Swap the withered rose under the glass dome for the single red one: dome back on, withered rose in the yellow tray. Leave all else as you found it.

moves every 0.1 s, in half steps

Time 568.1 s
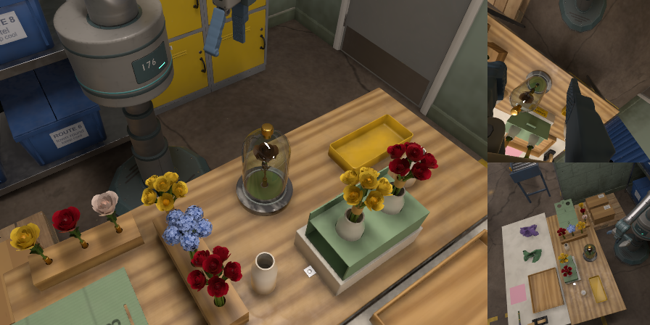C551 R492635456500600500560500580090e427524507

R498498501
B502503495
B508512484
B517524468
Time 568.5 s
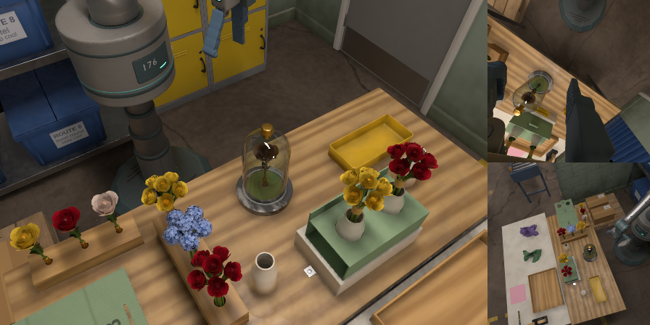C551 R492635454501600500562500578090e428524507

B525535453
B532543442
B536548435
B537550432
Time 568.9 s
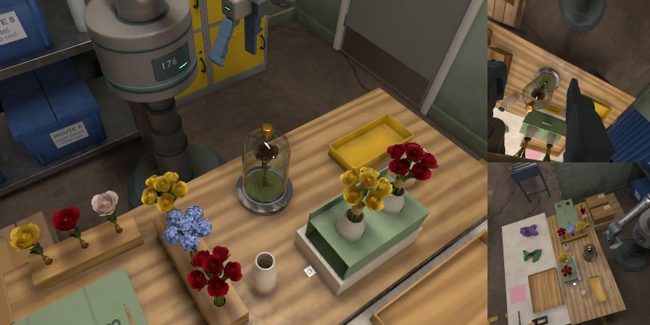C551 R500635443500600500575500567090e444524506

B536548433
B532544440
B526536451
B518526465
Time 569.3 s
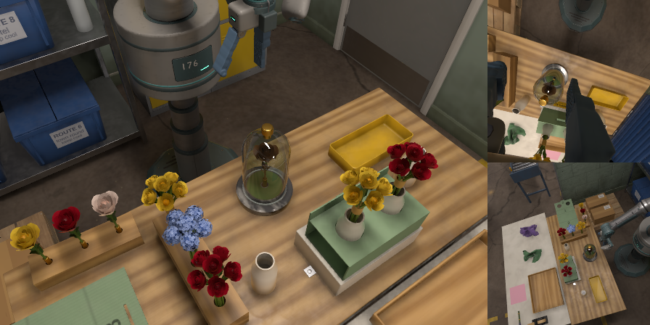C551 R504635432500600500584500554090e459524503

B510514481
hold
hold
hold
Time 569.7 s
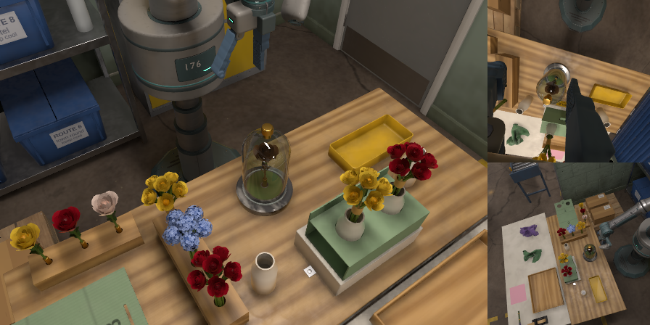C551 R503635431500600500586500552090e461524502

hold
hold
R499498502 E510495
E535484
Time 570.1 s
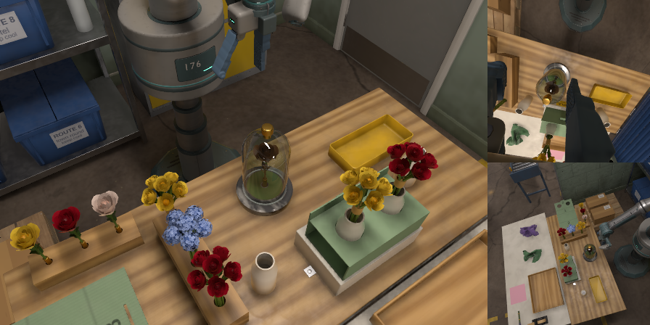C551 R504635431500600500585500552090e462524502

E568468
E597455
E610449
E602453
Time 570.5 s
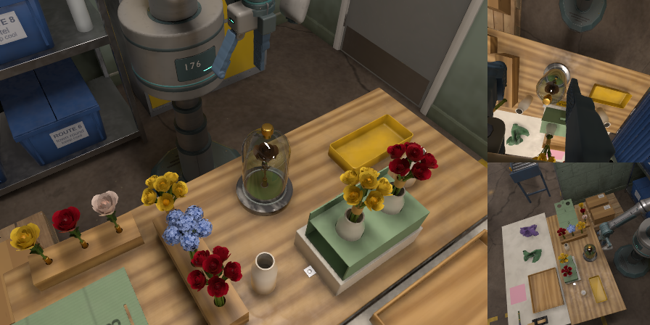C551 R503635431500600500585500552090e462524502

E574466
hold
hold
hold
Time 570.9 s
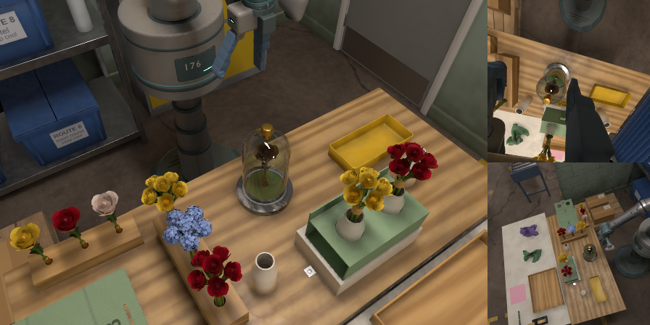C551 R503635431500600500585500552090e462524502

hold
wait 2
R499498502498500499490
R502500497493500496500
R505502489486502492473
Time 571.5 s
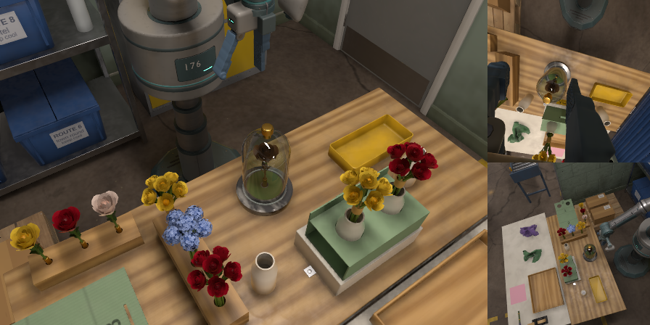C551 R504635430502600497586500552078e461523502

R506506478480502487500
R509508473473502483485
R511508467468502483500
R512510465468502483500
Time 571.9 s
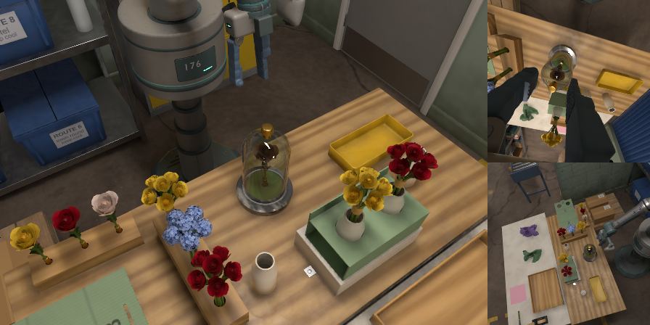C551 R506638424513597477586501550051e459522505

R513510463469502482500
R512510463467502481500
R512508463467502481500
R513508466467502481500
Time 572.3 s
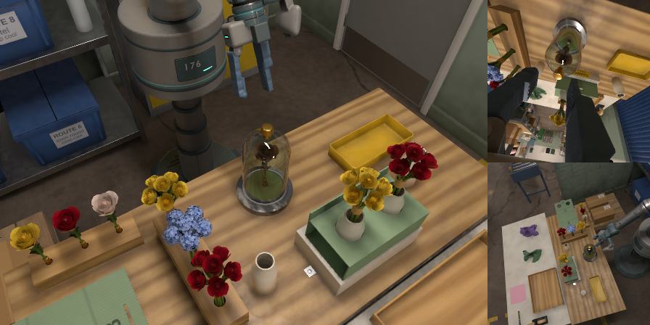C551 R509640415524587457587500549051e458522506

R512508468471502483500
R512508475474502485500
R508506477479502488500
R503502483483502490500
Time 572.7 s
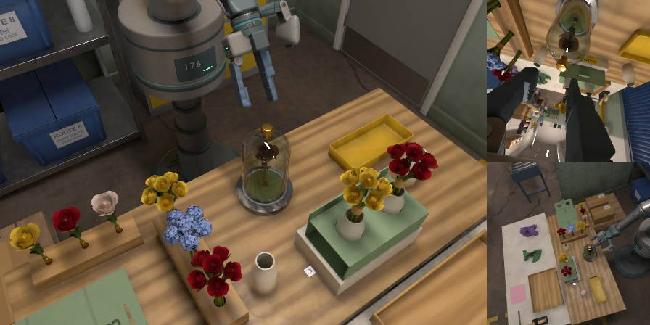C551 R511642409532575442588500548051e460523503

R501498489488502493500
hold
hold
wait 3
R498496504
